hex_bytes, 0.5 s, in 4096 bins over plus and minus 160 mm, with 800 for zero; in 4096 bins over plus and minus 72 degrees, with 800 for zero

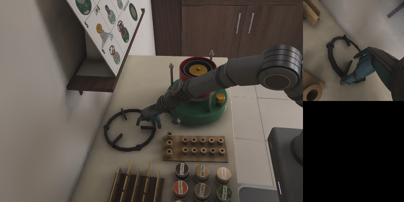R -75 741 594, -14 99 2, -98 -14 13, 50, tips 13 -4 105, 13 82 105, 5 36 62. Base. Camera 775, -6 71 70, 100 9 0

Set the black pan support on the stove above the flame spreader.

7FC7EC89280080080061F800800800800800800800800800800800800
